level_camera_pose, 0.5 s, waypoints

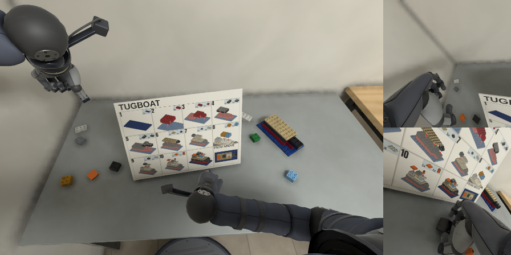R 43 654 216, 0 100 0, 33 0 94, 25, tips 16 19 106, 16 75 107, 6 43 74, -10 40 66, -21 39 59. L -294 323 356, 0 100 0, 73 0 -68, 22, tips 16 -21 107, 17 -73 107, 6 -44 74, -10 -40 66, -21 -39 60. Base. Camera 666, 0 79 61, 100 0 0
R511664304500600500533500594025t500500500i500500500m500500500r500500500l500500500 L427581339500600500573500432022t500500500i500500500m500500500r500500500l500500500 B500500500

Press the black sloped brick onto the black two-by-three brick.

R511666304500600500533500594026m500501500l500500499 L426581339500600500573500432023r500499500
